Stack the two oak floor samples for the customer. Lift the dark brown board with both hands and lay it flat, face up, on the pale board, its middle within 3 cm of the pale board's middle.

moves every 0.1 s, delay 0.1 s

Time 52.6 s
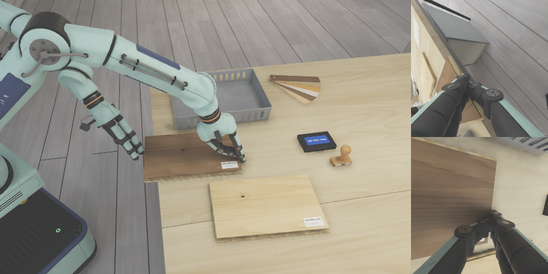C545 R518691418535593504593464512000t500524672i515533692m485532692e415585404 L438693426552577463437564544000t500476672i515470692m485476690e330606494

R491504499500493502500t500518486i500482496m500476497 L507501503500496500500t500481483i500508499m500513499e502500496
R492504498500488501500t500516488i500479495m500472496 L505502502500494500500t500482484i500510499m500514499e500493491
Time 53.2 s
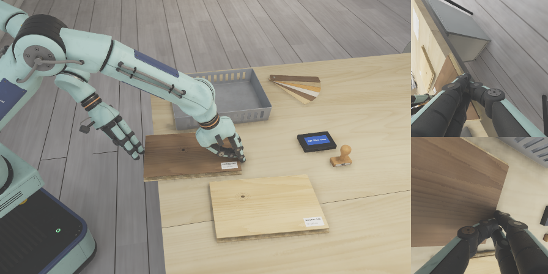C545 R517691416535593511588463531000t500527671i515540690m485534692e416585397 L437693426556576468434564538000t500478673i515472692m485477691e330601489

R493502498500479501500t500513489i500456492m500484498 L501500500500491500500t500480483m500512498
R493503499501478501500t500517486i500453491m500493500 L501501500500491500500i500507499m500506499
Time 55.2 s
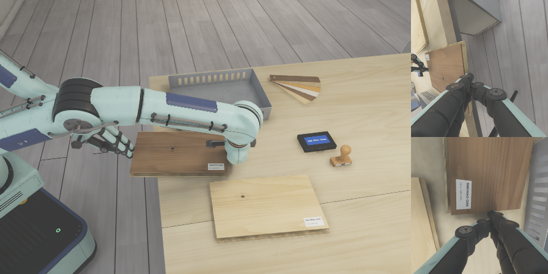C545 R521691415501591541500459591000t500524672i515526691m485530691e433611379 L430693425564577500423564500000t500479672i515478691m485477691e319582437

R506503501t500516487i500491500m500489499 L494500501t500478480i500503500
R505503501t500519483i500497500m500491499 Lt500481483
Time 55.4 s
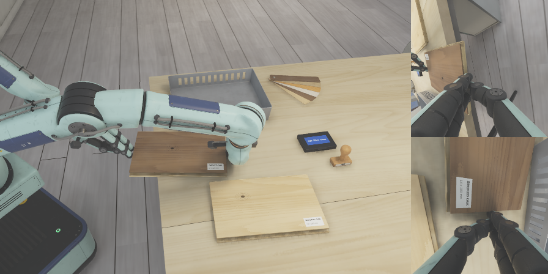C545 R522691416500591542498458591000t500523672i515525691m485531692e435614380 L429694425564577500423564500000t500478672i515474691m485476691e319581436

Rt500515487i500497500m500490498 L498500500
R500502501499499500500i500498500m500489498 Li500506499
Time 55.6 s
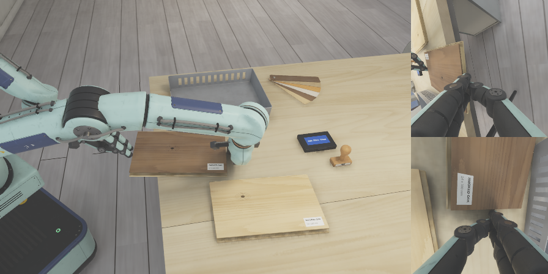C545 R523692416499591542497458591000t500524671i515530692m485531692e436616381 L428693425564577500423564500000t500478671i515472692m485476691e318581435

Rt500516487i500496500m500488498
Rt500520484i500498499m500488497 Li500504500
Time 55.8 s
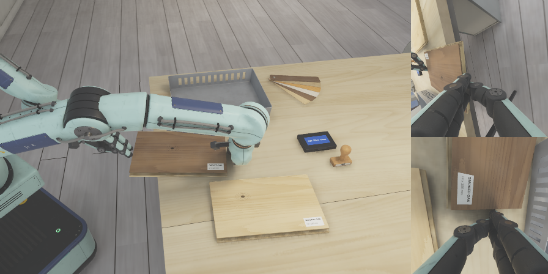C545 R523692416499591541497459591000t500523671i515531692m485531692e436617381 L428693425564577500423564500000t500478671i515472692m485476691e318581434

R499502500t500515489i500493500 L501500500i500508499
R497503498t500515489i500491500m500491497 L502500500i500510499
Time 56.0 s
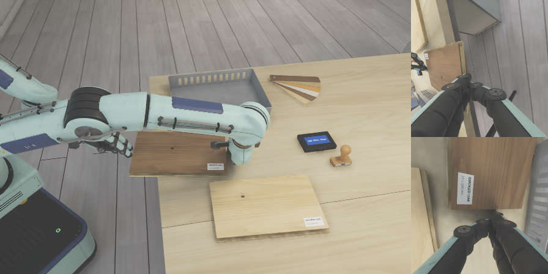C545 R523692416499591541496459591000t500524671i515533692m485531692e436617381 L428694425564577500423564500000t500477671i515473691m485475691e318581434

R495502497499501500500t500515489i500491499m500489497 L505500500t500481483
R491501498t500517486i500491499 L508500500t500482484i500510498
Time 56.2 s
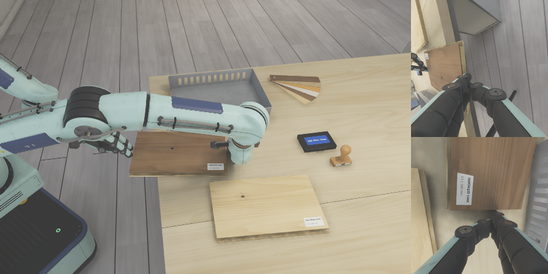C545 R523692416499591541496459591000t500526670i515534692m485530690e436616381 L428694425564577500423564500000t500477671i515473691m485475691e318581435

R488501500t500513491m500484497 L511500501i500506499
R485501501t500515489i500488498m500489499 L513500501t500481483i500503499
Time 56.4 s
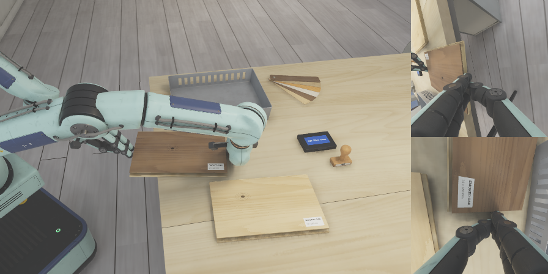C545 R522692415500591541497459591000t500526671i515536692m485529690e435613380 L429693425564577500423564500000t500478671i515476691m485476691e319581436

R484502502i500485497 L514499501t500481483i500500501m500506500
R484503503t500512491i500482496 L515499501500500499500i500500501
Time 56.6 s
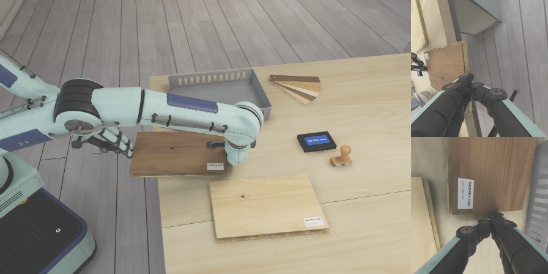C545 R521691415502591541499459591000t500526671i515536692m485528690e433610379 L430693425564577500423564500000t500479672i515479690m485479690e320582438

R484501504t500513490i500480495m500485498 L515496501t500479482m500500501
R485497503t500513490i500473493m500488499 L514491501t500478482i500503500e506504513
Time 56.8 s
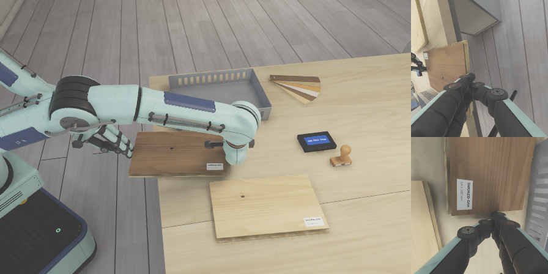C545 R520690414503591541501459591000t500528670i515534691m485530691e432608379 L431693425563577500423563500000t500481673i515482690m485482690e320582439

R486492503t500510491i500469491m500485499 L515485501t500474479i500500499m500497500
R487486504t500513489i500472493m500486499 L515478502t500474480
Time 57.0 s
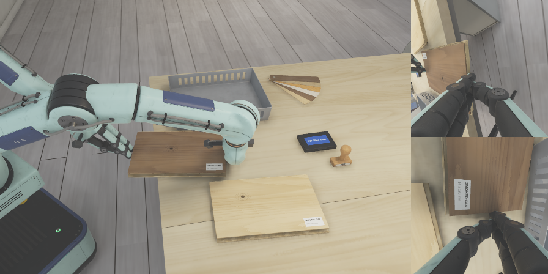C545 R520690414503591541501459591000t500528671i515530690m485531691e431607378 L430693425562578500422562501000t500483673i515483690m485483690e321582442

R487484505t500516486i500472494m500487500 L515476501t500471476i500501500m500498500
R487487505t500514488i500471494m500488499 L515477501t500473478m500499500
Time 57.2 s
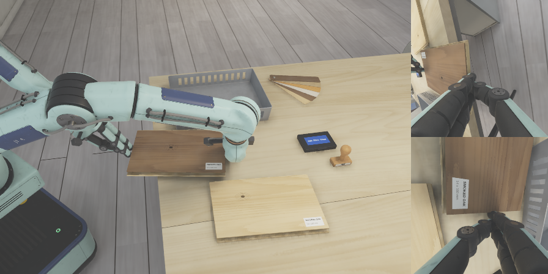C545 R520686414503591540501459591000t500526671i515526689m485530691e431606378 L430690425562578500422562501000t500483674i515484690m485483690e320581445

R487493504i500470494m500488499 L515482501t500475479i500498500
R487498504t500512489i500468493m500490499 L515488502t500475480i500496501
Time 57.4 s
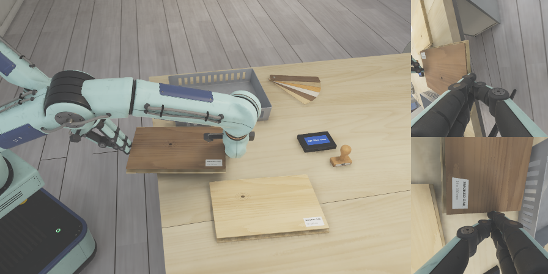C545 R520683414503591540501460591000t500526671i515526690m485531692e430605379 L430686425562579500421562501000t500483674i515484690m485484690e319580448

Rt500515487i500473495m500490498 Lt500474479i500497500
Rt500513488i500486498m500491499 Lt500471476
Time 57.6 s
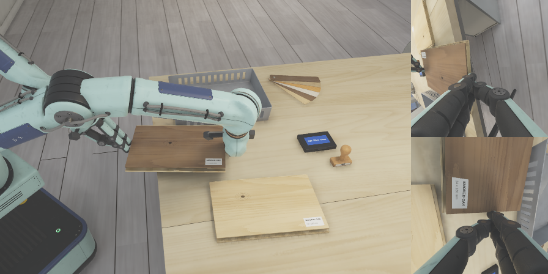C545 R520681414503591540500460592000t500525672i515525690m485530692e430604379 L430685425562579500421562501000t500484673i515485690m485484690e319579449

Rt500514487i500491500m500490498 Lt500476481
Rt500516486m500490499 Lt500476481i500499501
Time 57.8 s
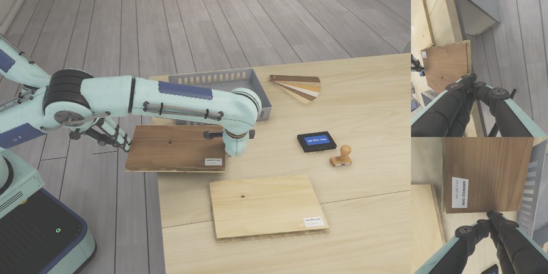C545 R520681414503592540500460592000t500524671i515526691m485529691e430604379 L431685425562579500421562501000t500483673i515485690m485485690e319579449

Rt500514487i500487499m500490499 Lt500475480
Rt500515488i500484498 Lm500498500
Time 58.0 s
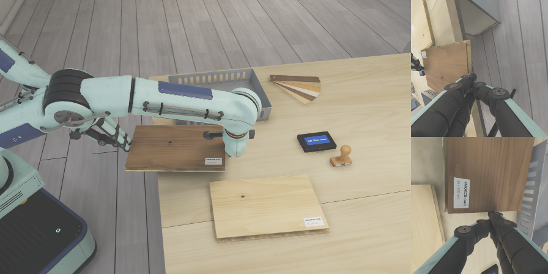C545 R520681414503592540500460592000t500524671i515529692m485528691e430604379 L431685425562579500421562500000t500483673i515485690m485485690e319579449

R488503504i500481496 L515493500t500474479
R490503499502496503500t500516487i500479495 L518492500499502495500t500471476
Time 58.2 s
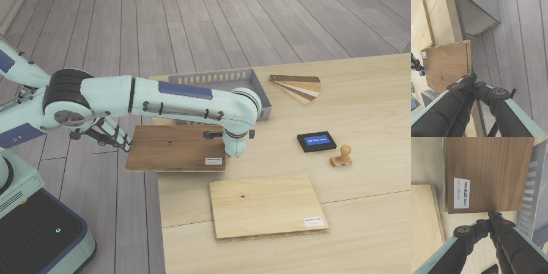C545 R520681414503592540501460592000t500523671i515529692m485528691e430604379 L431685425562579500421562500000t500484673i515485690m485485690e319579449

R494503492503498503500t500518486 L522491500499504494500t500475481
R498502482505501503500t500515488i500481495 L528490499500506493500m500499500
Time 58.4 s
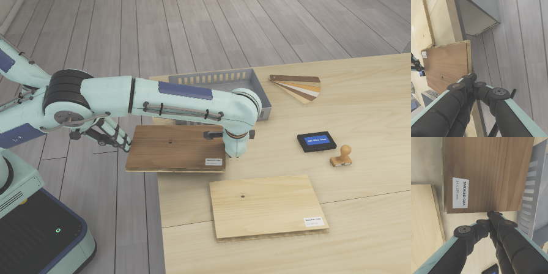C545 R520681413503591541501459591000t500523671i515526691m485528691e430605378 L431685425562579499421562501000t500484673i515486690m485485690e319579449

R501501474506504502500t500516487i500479495 L534489498499508493500t500472478
R504500465508507502500t500517486i500477495m500490499 L540489496499512491500t500473479
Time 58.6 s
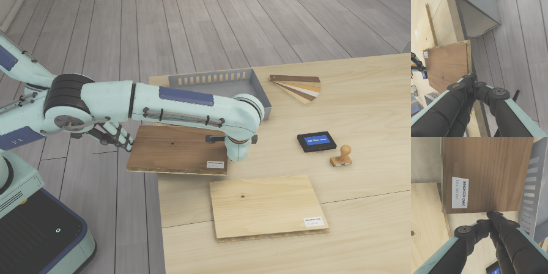C545 R522681409505590543505457590000t500524671i515525690m485528691e431606376 L434684425563577496423563505000t500484674i515486690m485485690e320580451

R506501461510509501500t500520483i500476495 L545489496498514490500t500470476
R507503458510510500500t500515487i500474495m500490499 L549491493498515490500t500472478
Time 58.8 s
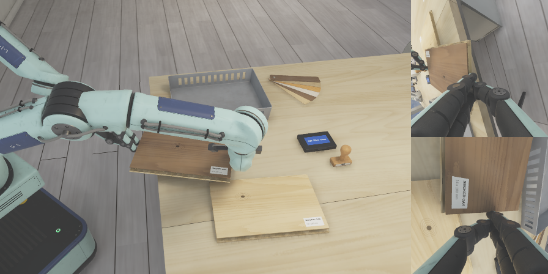C545 R525681401509588546512453587000t500524671i515525690m485529691e431608371 L439683424565576491425565511000t500484674i515486690m485485690e323583457

R506504459510510500500t500518485i500473495m500491499 L551494493497515490500t500474480
R504505463510509499500t500518485i500472494 L550496492496514490500t500473479m500498500
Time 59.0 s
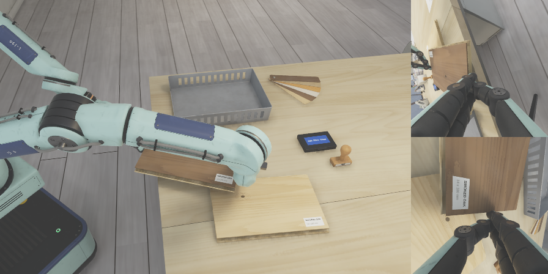C545 R530681390516585550521447582000t500524671i515525690m485529692e431611365 L446682423566573483429568519000t500484673i515486690m485485690e328589465

R503505467510508499500t500516486i500471494 L549495490496513490500t500472479
R502505473509507498500t500517485i500469493 L547494489496513490500t500475481
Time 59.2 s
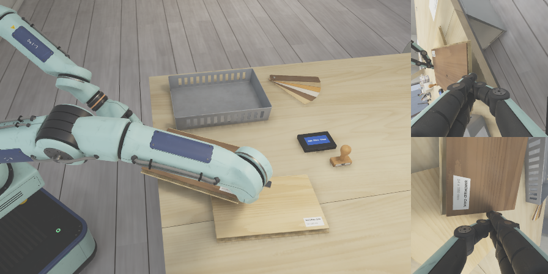C545 R533681380523581553529442576000t500524671i515524691m485529691e431613360 L453683422567570475434571525000t500484674i515486690m485485690e333599475

R501505477508506498500t500519484i500468493 L545494488496512491500t500474481m500499500
R499504481508505498500t500522481i500479496m500492499 L543495488495510492500t500472479i500499500
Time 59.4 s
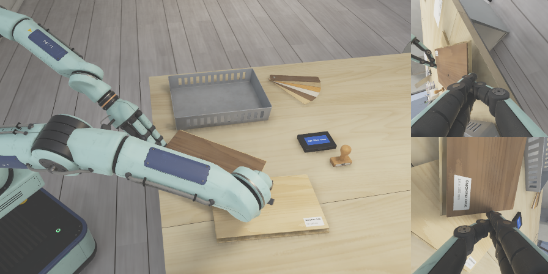C545 R536682372530578555534438570000t500523672i515524691m485528691e430615355 L460683421566567467440574530000t500484674i515486690m485485690e337610481

R498503485508504498500t500518485i500492499m500491499 L539497486495509493500
R498504490507502498500t500520482i500495499m500492499 L535499486496508493500m500499500
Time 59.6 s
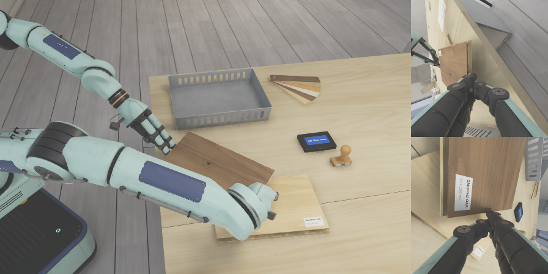C545 R538683365536575555539434565000t500523672i515524691m485528691e429617351 L467682421565564460444576533000t500483674i515486690m485484690e341621484

R498504494506501498500t500520483i500495499 L532500483497507494500i500499501m500499500
R497505496506501498500t500517486i500495500 L530501482497507494500t500473479m500499500
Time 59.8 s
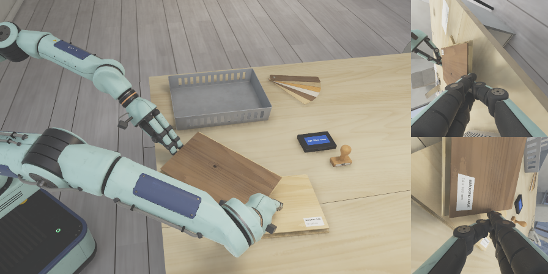C545 R539683359541573556541431560000t500523671i515526691m485528691e428618348 L473682421565562455449579535000t500482674i515485690m485483690e345630483

R496508501505499498500t500518485i500492499 L525506482497506495500t500472478m500499500
R495512505504498498500t500518485i500489499 L521511483497504496500t500473479i500498501
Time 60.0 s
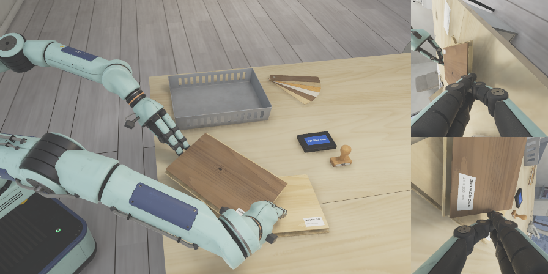C545 R541684354545570555543429555000t500524671i515527691m485529691e427618346 L478683420564560451453580536000t500482674i515485690m485483690e348638478

R495513508503497498500t500517487i500487498 L517513481497503497500t500474479i500497501m500499500
R494513512503495499500t500518486i500484497 L511514481t500472476i500496501
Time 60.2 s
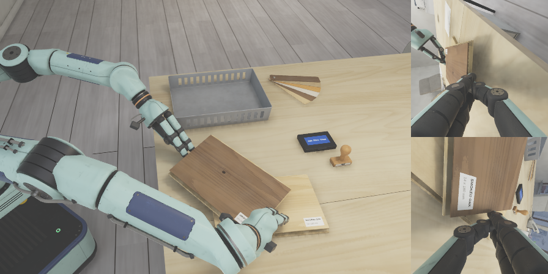C545 R541686352548569555544427553000t500524671i515527691m485529691e427619344 L481685420563558448456582537000t500482674i515485690m485482691e350644473

R494512517t500517486i500481495m500491499 L506513482499500499500t500477480
R493511519t500521483i500477494 L505510483t500473477
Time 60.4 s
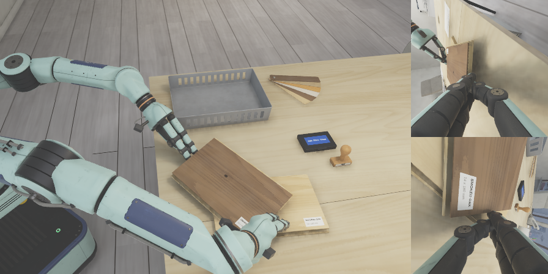C545 R542689350550568554545426551000t500524671i515526691m485529691e426620343 L482688420563557446457582537000t500482674i515485690m485481691e351648468

R494509517t500518485i500485498 L503508483t500474478
R497506514i500491500 L500505486t500475479i500497501
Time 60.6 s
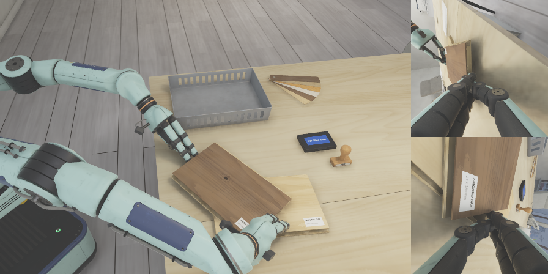C545 R542691350550568555544426551000t500525671i515525690m485529691e427622343 L483690420562557446457582537000t500482673i515485690m485482691e351649468

R499506512t500515487 L498504490t500472476
R499504511t500516486i500489499 Lt500477480i500497500
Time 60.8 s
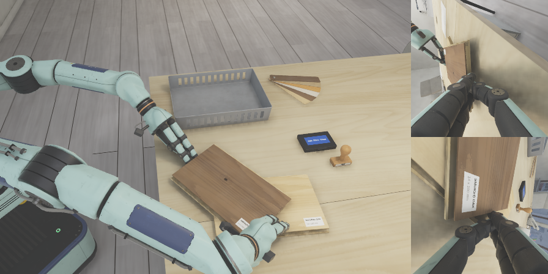C545 R542692350549567556544426551000t500525671i515528691m485530692e427623343 L482691419563556446457583537000t500482673i515483690m485481691e350649470

Rt500517486i500486498 L501501491t500475478i500499500m500501500
Rt500520483i500484496m500490498 Lt500475479i500502500m500501500
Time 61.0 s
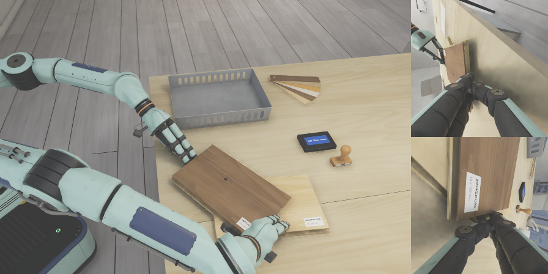C545 R542692351548567557543426551000t500525671i515530692m485530692e428626343 L481692419563556447457583536000t500481673i515482690m485480691e350649472

Rt500516488i500483496 Lt500478481i500501500
Rt500517487i500484496m500489497 Li500502500m500501500
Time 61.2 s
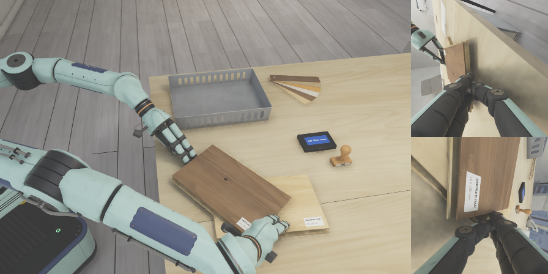C545 R543692351548567557543426551000t500525671i515529691m485530691e428626343 L481692419564556447457583536000t500481672i515482690m485479691e350649473

R500503508500499501500t500514489i500481496 L503500488500498500500i500503500
R505502507499502501500t500514488i500478495m500487497 L504500483499496500500i500501500
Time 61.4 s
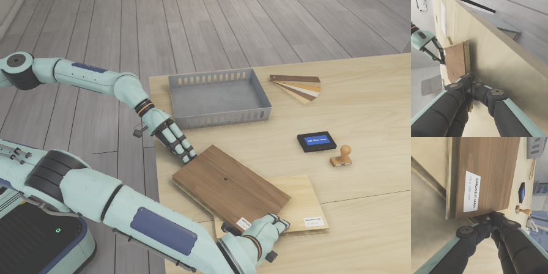C545 R543692351548567557543425551000t500527670i515528690m485530691e428626343 L481692419564556447457583536000t500481672i515482690m485479691e350649473

R512500506499506501500t500513489i500487498m500488499 L506501475499492499500i500502500
R518500505499510501500t500514487i500492500 L509500470499488498500
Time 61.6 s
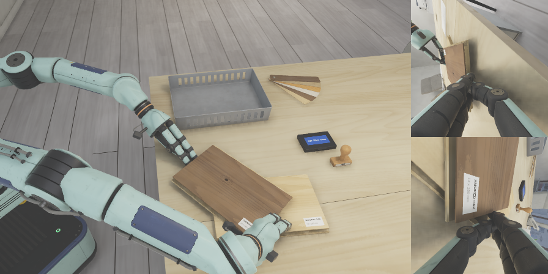C545 R544692351550567555545426550000t500527670i515528690m485529690e429626344 L482692418565556448456583535000t500481673i515482691m485479691e350648473

R520499505499512501500t500515486 L511499467499486498500
R520499505498512501500t500519483i500492500m500488499 L513500467499486498500
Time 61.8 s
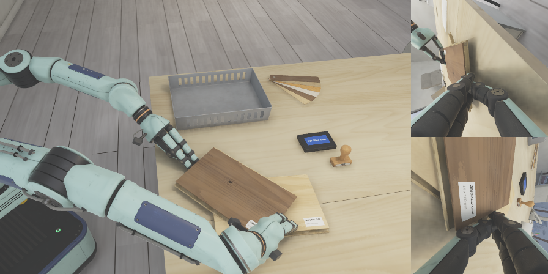C545 R548692351553568550550426546000t500527670i515529691m485530691e430626346 L483692413569555453455584531000t500481673i515482691m485479691e350645471

R521502506499514501500t500516486i500493499m500487499 L513501465499486498500t500477480
R520503506499514501500t500521482i500489498 L514500467499486498500t500478481
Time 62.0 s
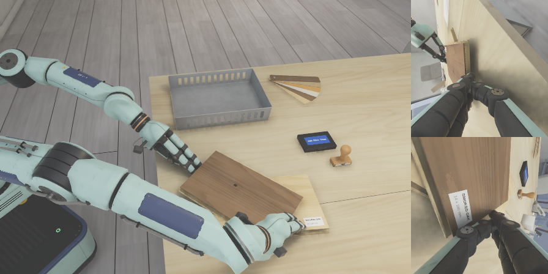C545 R553691350557569544555428542000t500527670i515531691m485531691e431626348 L485692408574554460453584526000t500481672i515482691m485478691e351642465

R519503505499513501500t500520483i500486497m500487498 L514499469499487498500
R519503504499512501500t500523483i500483497 L514499471499487498500t500477480
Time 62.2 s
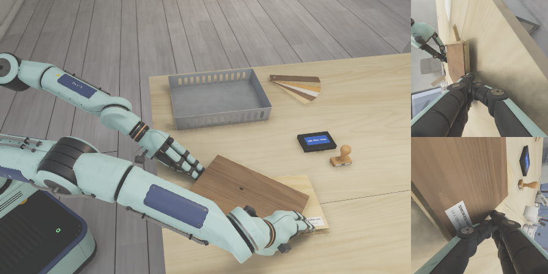C545 R557690350561570537560428536000t500528670i515532691m485532691e432625352 L487693402578552466452585521000t500481672i515481691m485478691e351640455

R515502504499509501500t500521485i500479496 L512499477500489498500t500478481
R510502504499506500500t500513488i500476495m500485497 L508498482500492498500m500502500
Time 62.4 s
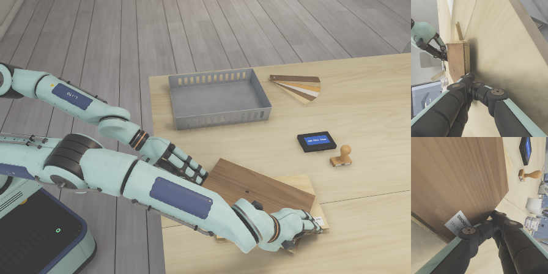C545 R562691350564570531564429530000t500530670i515533691m485533691e434627355 L490693397581551472451586516000t500481672i515481691m485478691e351642445

R505501503500503500500t500509491i500472494m500483497 L505498490500495498500t500477480
Rt500507492i500470493m500482496 Lt500475479
